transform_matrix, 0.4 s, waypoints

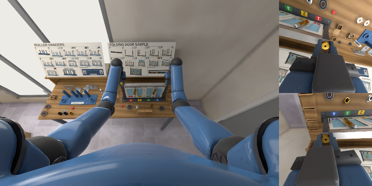R 640 -253 258, 0 0 -100, -16 99 0, 27. L 632 155 259, 0 0 -100, -13 99 0, 26. Base. Head 0 58. Camera 99 0 956, 53 0 -85, 0 -100 0
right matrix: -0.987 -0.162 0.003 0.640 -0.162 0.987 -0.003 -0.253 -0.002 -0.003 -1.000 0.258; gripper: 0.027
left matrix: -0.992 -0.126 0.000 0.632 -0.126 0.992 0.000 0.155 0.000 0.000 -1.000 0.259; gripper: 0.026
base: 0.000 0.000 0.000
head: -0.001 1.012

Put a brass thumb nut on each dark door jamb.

right matrix: -0.992 -0.127 0.007 0.640 -0.127 0.992 -0.004 -0.253 -0.007 -0.004 -1.000 0.258; gripper: 0.000
left matrix: -0.997 -0.082 -0.001 0.632 -0.082 0.997 0.001 0.156 0.001 0.001 -1.000 0.259; gripper: 0.000
